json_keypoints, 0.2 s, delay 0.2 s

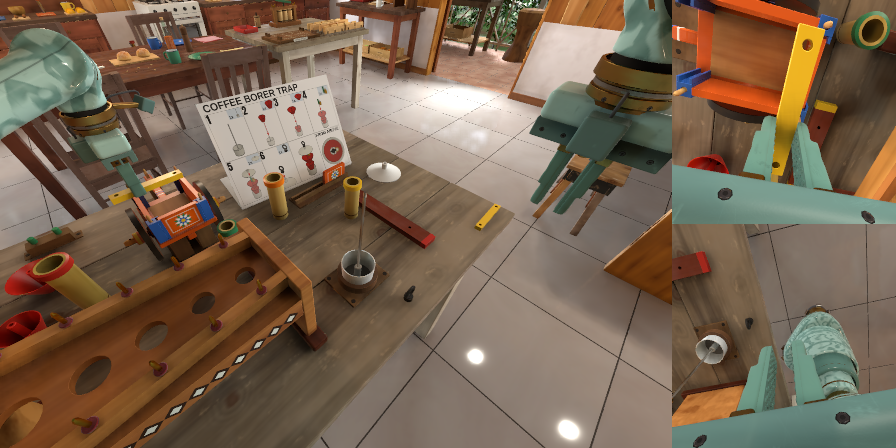R 431 -272 330, 0 0 -100, -72 -69 0, 16. L 590 391 225, 0 1 -100, -72 -70 0, 17. Base. Head 0 45. Camera 166 0 548, 71 0 -71, 0 -100 0
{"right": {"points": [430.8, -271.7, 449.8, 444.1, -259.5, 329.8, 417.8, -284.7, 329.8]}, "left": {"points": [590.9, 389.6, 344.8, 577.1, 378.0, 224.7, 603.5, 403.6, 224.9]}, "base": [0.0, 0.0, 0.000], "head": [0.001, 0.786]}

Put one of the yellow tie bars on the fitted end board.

{"right": {"points": [431.3, -272.1, 449.5, 444.5, -259.8, 329.5, 418.2, -285.0, 329.5]}, "left": {"points": [601.1, 374.7, 324.0, 592.7, 370.2, 203.9, 607.6, 383.9, 204.1]}, "base": [0.0, 0.1, 0.000]}
